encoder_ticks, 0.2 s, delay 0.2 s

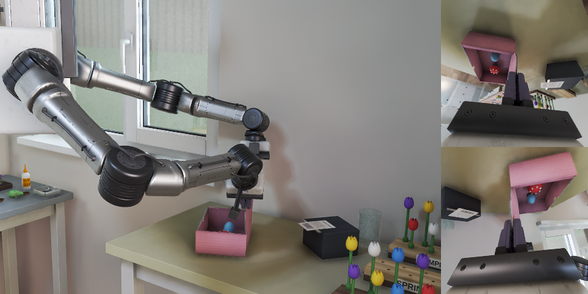R joints 47 44 -56 87 88 -60 -47, 581 -206 1113, 19 62 -76, -96 28 -1, 4. L joints 71 13 -80 49 92 -75 -73, 657 62 1116, -8 -34 -94, 96 -27 1, 3. Torso joints 586. Base. Camera 287 -1632 1573, 15 97 -21, 99 -15 2
2584,2545,1413,3041,3052,1369,1508,4,2860,2192,1135,2609,3096,1194,1214,3,586,0,0,2048

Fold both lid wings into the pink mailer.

2579,2541,1410,3041,3046,1374,1511,0,2850,2190,1132,2612,3091,1202,1217,0,586,0,0,2048
